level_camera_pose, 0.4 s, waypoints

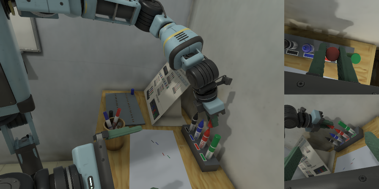R 29 258 196, 85 10 52, 34 65 -68, 110. L 296 327 435, 49 87 7, 14 0 -99, 20. Base. Camera 503, 5 49 87, 99 -11 0
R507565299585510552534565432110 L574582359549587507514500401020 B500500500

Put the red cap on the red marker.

L574585359550587508515501401000
